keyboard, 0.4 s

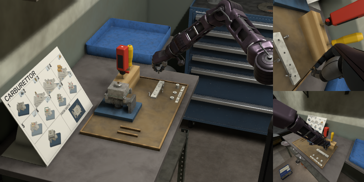R 115 1008 1813, 1 93 38, -100 0 2, 0, tips 13 31 104, 14 49 105, 6 37 60, -8 34 53, -18 33 48. Base. Camera 2002, 1 53 85, 100 -1 0

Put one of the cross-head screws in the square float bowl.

> a34 r84 s29 q5
